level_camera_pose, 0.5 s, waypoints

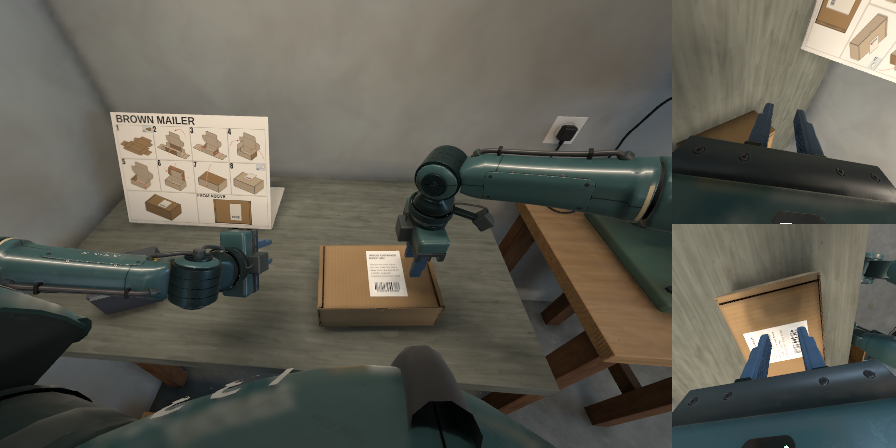R 150 441 326, 0 100 0, 2 0 -100, 36. L -147 459 364, 21 64 74, 0 -76 65, 29. Base. Head 15 46. Camera 587, 0 72 70, 100 0 0
R538610331500600500502500400036 L463615341521564574500424565029 B500500500 E500500

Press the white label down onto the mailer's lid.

R564607338500600500502500400049
